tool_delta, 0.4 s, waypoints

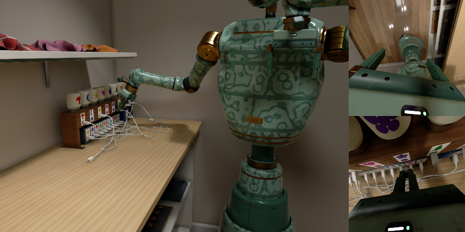R -299 292 1456, -50 86 13, 24 0 97, 11. L 338 54 782, 0 100 0, -83 0 56, 110. Base. Camera 412, 0 22 97, 100 0 0

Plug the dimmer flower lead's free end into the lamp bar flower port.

R509500505500499500489 L500500500
